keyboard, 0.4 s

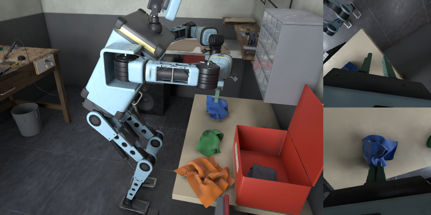R 300 592 1144, -4 99 -14, -22 -15 -96, 4. L 320 537 1388, -1 99 -11, 89 6 46, 30. Base. Camera 672, 0 49 87, 100 0 0

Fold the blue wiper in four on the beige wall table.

R> d7 f32 w34 k3 j1 x4
